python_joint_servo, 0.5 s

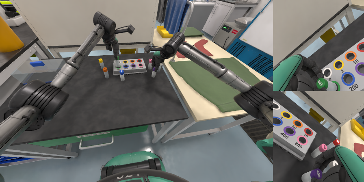R joints 68 47 -55 101 45 -77 45, 602 -200 893, -1 0 -100, 100 0 -1, 17, tips 15 31 125, 23 62 125, 6 64 125, -10 43 56, -22 42 51. L joints 74 6 -43 67 23 -85 36, 684 35 940, 0 1 -100, -100 0 0, 17, tips 15 -29 124, 23 -62 125, 5 -60 126, -10 -43 56, -22 -42 51. Torso joints 208. Base. Head -8 42. Camera 154 -11 1250, 61 -10 -78, -14 -99 2
right.servo_j([1.178, 0.827, -0.958, 1.760, 0.787, -1.345, 0.779])
right.gripper.move(0.017)
right.move_thumb(0.015, 0.031, 0.125)
right.move_index(0.023, 0.062, 0.125)
right.move_middle(0.006, 0.064, 0.125)
right.move_ring(-0.010, 0.043, 0.056)
right.move_little(-0.022, 0.042, 0.051)
left.servo_j([1.300, 0.105, -0.758, 1.174, 0.397, -1.490, 0.631])
left.gripper.move(0.017)
left.move_thumb(0.015, -0.029, 0.124)
left.move_index(0.023, -0.062, 0.125)
left.move_middle(0.005, -0.060, 0.126)
left.move_ring(-0.010, -0.043, 0.056)
left.move_little(-0.022, -0.042, 0.051)
torso.move(0.208)
base.move(0.000, 0.000, 0.000)
head.move(-0.138, 0.733)

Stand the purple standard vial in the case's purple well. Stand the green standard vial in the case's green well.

right.gripper.move(0.002)
right.move_thumb(0.015, 0.044, 0.121)
right.move_index(0.023, 0.057, 0.123)
right.move_middle(0.005, 0.057, 0.123)
left.servo_j([1.282, 0.105, -0.765, 1.168, 0.387, -1.471, 0.633])
left.gripper.move(0.003)
left.move_thumb(0.015, -0.042, 0.121)
left.move_index(0.023, -0.057, 0.123)
left.move_middle(0.005, -0.052, 0.123)
left.move_little(-0.021, -0.041, 0.051)
